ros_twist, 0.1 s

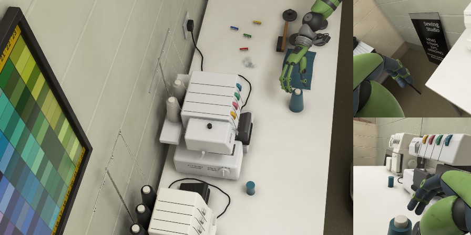R 281 -523 101, 45 39 -80, 89 -23 39, 77, tips 15 -4 144, 23 88 144, 6 88 144. L 659 -18 470, 0 0 -100, -100 0 0, 118, tips 15 27 141, 23 -110 144, 6 -110 144. Camera 1363 95 1751, -35 -45 -82, -65 75 -13

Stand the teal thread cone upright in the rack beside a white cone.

right_twist: {linear: {x: 0.019, y: 0.032, z: -0.065}, angular: {x: 0.00, y: 0.00, z: 0.00}}
right_gripper: {position: 0.077}
right_thumb: {thumb_x: 0.000, thumb_y: 0.000, thumb_z: 0.000}
right_index: {index_x: 0.000, index_y: 0.000, index_z: 0.000}
right_middle: {middle_x: 0.000, middle_y: 0.000, middle_z: 0.000}
left_twist: {linear: {x: 0.000, y: 0.000, z: 0.000}, angular: {x: 0.00, y: 0.00, z: 0.00}}
left_gripper: {position: 0.118}
left_thumb: {thumb_x: 0.000, thumb_y: 0.000, thumb_z: 0.000}
left_index: {index_x: 0.000, index_y: 0.000, index_z: 0.000}
left_middle: {middle_x: 0.000, middle_y: 0.000, middle_z: 0.000}
